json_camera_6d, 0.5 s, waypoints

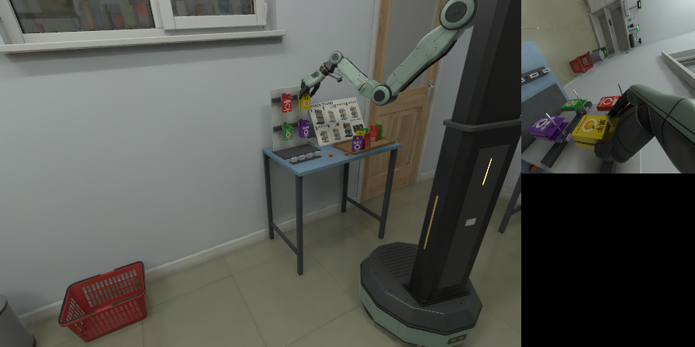R 277 -474 1582, -21 51 84, -90 25 -37, 33, tips 19 21 149, 20 92 150, 8 54 76, -14 51 67. Base. Camera 622, -8 -90 -43
{"arm": {"position": [0.277, -0.474, 1.582], "rotation": [0.395, 0.826, -0.402, -0.895, 0.248, -0.370], "gripper": 0.033, "thumb": [0.019, 0.021, 0.149], "index": [0.020, 0.092, 0.150], "middle": [0.008, 0.054, 0.076], "ring": [-0.014, 0.051, 0.067]}, "base": [0.000, 0.000, 0.000]}

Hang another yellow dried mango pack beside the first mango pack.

{"arm": {"position": [0.276, -0.473, 1.587], "rotation": [0.395, 0.828, -0.399, -0.895, 0.248, -0.370], "gripper": 0.018, "thumb": [0.020, 0.031, 0.148], "index": [0.021, 0.082, 0.149], "middle": [0.008, 0.054, 0.076], "ring": [-0.014, 0.051, 0.067]}, "base": [0.000, 0.000, 0.000]}
